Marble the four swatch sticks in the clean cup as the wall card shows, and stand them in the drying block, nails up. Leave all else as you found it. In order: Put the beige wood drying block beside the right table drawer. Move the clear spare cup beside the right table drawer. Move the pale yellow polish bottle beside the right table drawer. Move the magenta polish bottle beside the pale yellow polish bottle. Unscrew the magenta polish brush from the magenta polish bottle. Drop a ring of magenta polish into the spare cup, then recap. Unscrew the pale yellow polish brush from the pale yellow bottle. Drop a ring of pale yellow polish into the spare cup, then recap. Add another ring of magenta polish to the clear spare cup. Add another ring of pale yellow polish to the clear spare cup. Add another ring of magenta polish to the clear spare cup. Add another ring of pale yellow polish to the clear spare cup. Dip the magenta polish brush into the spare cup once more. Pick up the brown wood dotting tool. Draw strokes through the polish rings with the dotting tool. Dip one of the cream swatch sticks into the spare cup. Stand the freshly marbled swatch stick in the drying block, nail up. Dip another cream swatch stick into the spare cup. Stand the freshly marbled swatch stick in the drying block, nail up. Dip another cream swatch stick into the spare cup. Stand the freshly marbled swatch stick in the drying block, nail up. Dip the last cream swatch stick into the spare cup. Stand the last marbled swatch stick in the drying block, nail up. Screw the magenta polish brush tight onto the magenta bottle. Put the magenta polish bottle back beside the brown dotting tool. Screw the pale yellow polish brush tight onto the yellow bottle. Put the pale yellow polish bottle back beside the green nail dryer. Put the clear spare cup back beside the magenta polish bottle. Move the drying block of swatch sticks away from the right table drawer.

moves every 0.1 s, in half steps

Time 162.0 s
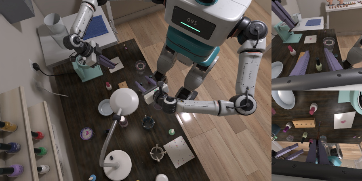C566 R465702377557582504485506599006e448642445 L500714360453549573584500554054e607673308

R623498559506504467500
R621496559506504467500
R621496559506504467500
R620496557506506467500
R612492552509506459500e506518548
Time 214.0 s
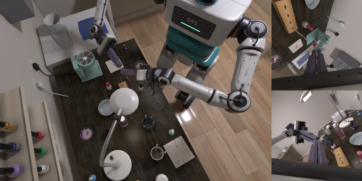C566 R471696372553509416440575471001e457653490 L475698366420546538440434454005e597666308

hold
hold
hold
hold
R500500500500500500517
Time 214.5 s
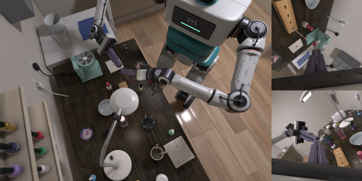C566 R471696372553509416440575471001e457653490 L475698366420546538440434454005e597666308

hold
hold
hold
hold
hold
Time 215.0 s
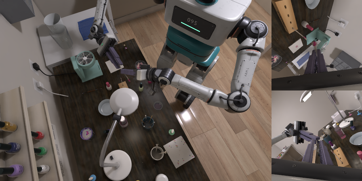C566 R471696372553509416440575471018e457653490 L475698366420546538440434454005e597666308

L503500494e505490495
L512502480
L524508465492502501500
L533518455476506503500
L528526464452512504500
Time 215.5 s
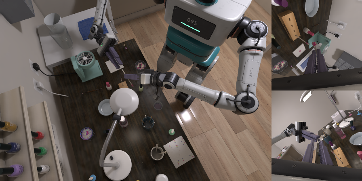C566 R471696372553509416440575471018e457653490 L480700358420549535440428465005e603664306

L515536488426518508500
L505540505412522507500e461478507
L501540510408524504500e447472511
L503538508407528498500e436460516
L503538510408532492500e426454524
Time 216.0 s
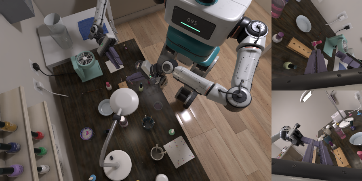C566 R471696372553509416440575471018e457653490 L482711359424564505444430543005e593657308

L503538510411534485500e414444537
L505538509413534481500e409440546
L499536504417534479500e407442562
L486536500426530475500e411452572
L469532492447522481500
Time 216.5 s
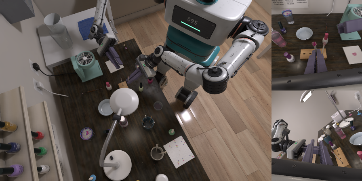C566 R471696372553509416441575471018e457652490 L480721360434571475459493591005e569642322

L453526482475512491500
L457522481
L476524489
L494520499
hold
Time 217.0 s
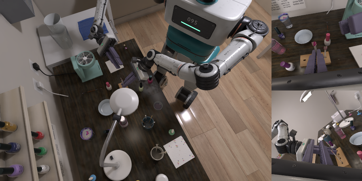C566 R471696372553509416440575471018e457652490 L473727357434570473461500592005e564645327

hold
hold
L500502500
L500504500500498498500
L500506500
